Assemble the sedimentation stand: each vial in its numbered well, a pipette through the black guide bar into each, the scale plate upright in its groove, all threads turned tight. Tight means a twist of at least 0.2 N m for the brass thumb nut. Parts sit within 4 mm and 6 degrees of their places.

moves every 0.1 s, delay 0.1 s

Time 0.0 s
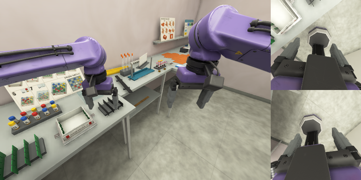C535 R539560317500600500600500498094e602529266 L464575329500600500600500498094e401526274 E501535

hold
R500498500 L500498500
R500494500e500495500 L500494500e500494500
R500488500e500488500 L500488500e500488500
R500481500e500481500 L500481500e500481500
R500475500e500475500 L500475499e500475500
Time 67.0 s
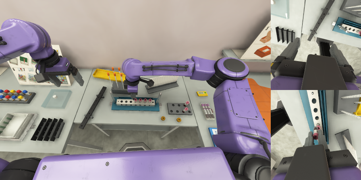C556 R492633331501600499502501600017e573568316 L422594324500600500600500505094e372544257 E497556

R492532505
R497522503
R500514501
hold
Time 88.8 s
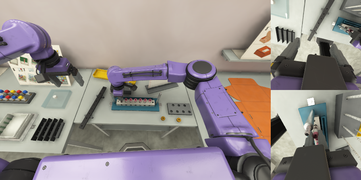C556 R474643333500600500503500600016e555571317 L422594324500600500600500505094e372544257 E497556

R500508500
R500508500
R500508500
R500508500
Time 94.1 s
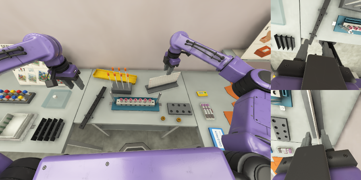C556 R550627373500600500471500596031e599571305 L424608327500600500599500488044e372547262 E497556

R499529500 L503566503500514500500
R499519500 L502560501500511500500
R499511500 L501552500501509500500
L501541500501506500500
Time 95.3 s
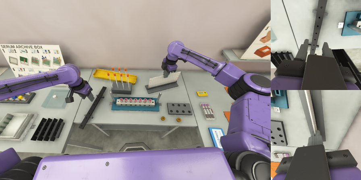C556 R550635373500600500471500596002e599575305 L425635328500600500596500472044e372556268 E497556

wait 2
R500499501
R500493500
R500485500
R497473498500502500500
R492464495500504500500
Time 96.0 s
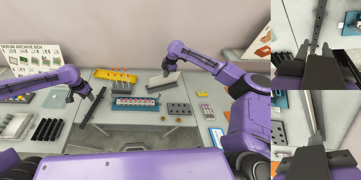C556 R550633372500600500471500596002e599573305 L425636328500600500596500472044e372556268 E497556

R476463486500506500500e497484501
R461468476500508500500
R447478467500509500500
R439486463500509500500
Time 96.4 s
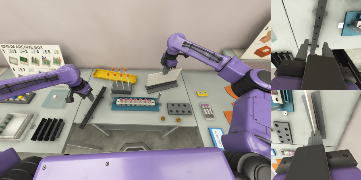C556 R543622368500600501477500597002e598568305 L425636328500600500596500472044e372556268 E497556

R435492460499509501500e479487511
R434495459499509501500e475487512
R434496459499509500500e471489513
R434497459500509500500e468488513
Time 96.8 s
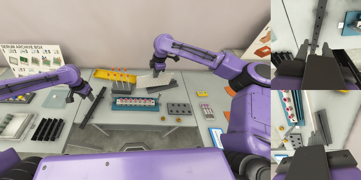C556 R526620358500600500486500599002e593565308 L425636328500600500596500472044e372556268 E497556

R436501461500508500500e465489513
R441506463500508500500e465493512
R454515471500508501500
R468522479500508501500
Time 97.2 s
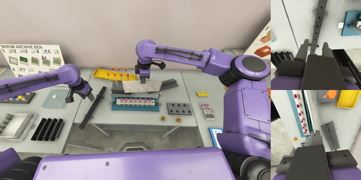C556 R504620345501600500496500600002e580561313 L425636328500600500596500472044e372556268 E497556

R482522488
R491519494
R497512498
hold
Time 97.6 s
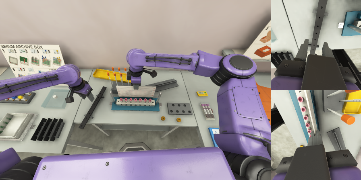C556 R497626340500600500502500600002e577563314 L425635328500600500596500472044e372556268 E497556

hold
hold
hold
R500500500499500499500
R500500500499501499500
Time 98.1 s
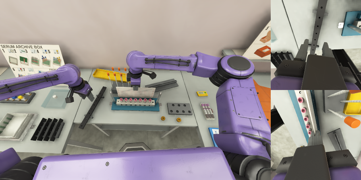C556 R497628340500600500502500600002e577563314 L425635328500600500596500472044e372556268 E497556

R500501499
R500503499
R500506499
R500507500
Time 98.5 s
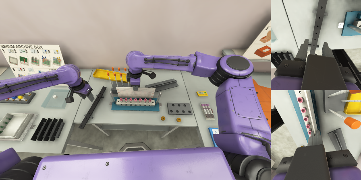C556 R497628340501600499503501600002e576563314 L425635328500600500596500472044e372556268 E497556

R500508500
R500508500
R500508500
R500508500
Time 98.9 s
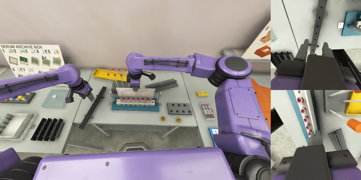C556 R497631340501600499503501600002e576564315 L425635328500600500596500472044e372556268 E497556

R500507500e500507501
R500507500
R500506500
hold
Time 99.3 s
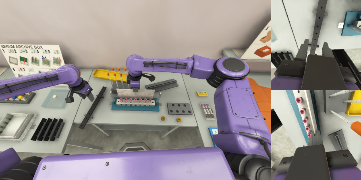C556 R497633340501600499503501600002e576566315 L425636328500600500596500472044e372556268 E497556

hold
hold
hold
R501501500500500499514 L501507500
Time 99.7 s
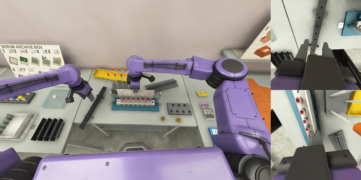C556 R497634340500600499503501600002e576567315 L425636328500600500596500472044e372556268 E497556

L501515500
L501527500e501509507
R500499500 L500536501e502513510
R500493499 L500543500e502517512
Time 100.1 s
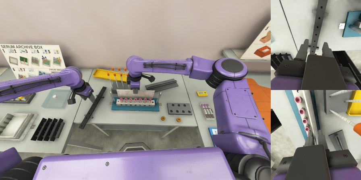C556 R497634340501600499503501600016e576567315 L426641328500600500596500472044e372556270 E497556

R500486500 L500546500e504515514
R504474502 L500544500
R510465506 L500539499
R524461516e518484492 L500528500
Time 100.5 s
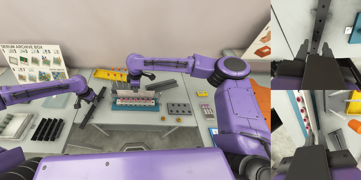C556 R498628341501600499503501600016e577563314 L426656328500600500596500472044e374562275 E497556

R538464525500500501500e526489490 L501518500
R550470533e532495488 L500509500
R557477538e533498487 L501504500500500500475
R560481539e530500487
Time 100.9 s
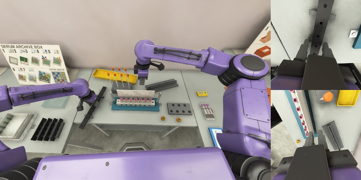C556 R511618350500600499503501600016e585560311 L426660328500600500596500472027e375563277 E497556

R559484539e526501488
R554486535e520500490
R547488531e515500492 L500499500
R538491524e511500494 L500494500
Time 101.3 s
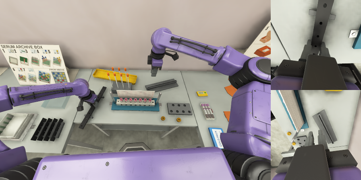C556 R528613361500600499503501600016e592561308 L426660328500600500596500472028e375563277 E497556

R528493518e508503496 L500485499500501500500
R518495512e505501497 L501468495500506499500
R510497506501500500500 L502453490500513499500
L505440486500519500500
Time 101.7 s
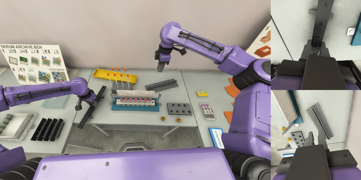C556 R535611366500600499503501600016e594561306 L426653327500600500594500467028e373561273 E497556

L509433484500524500500e491485475
L516432485500526500500e495485482
L522434486499527500500
L531437489499527500500
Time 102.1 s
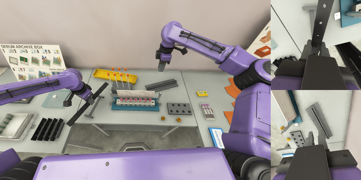C556 R536611366500600500503500600016e595561307 L430633322501600500583500444028e371557266 E497556

L540439491499527501500
R500500500 L550443494500527500500
L559449497500527500500e532465529
L566459501500527500500e539468536
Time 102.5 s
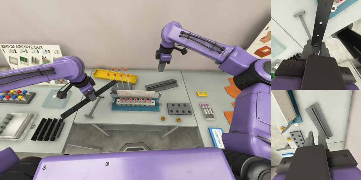C556 R536611366500600500503500600016e595561307 L443615320500600500564500423028e377546271 E497556

L570469505500527500500e546473541
L571480509500527499500e550479543
L571490512500527499500e552487544
L572499515500527499500e555495544
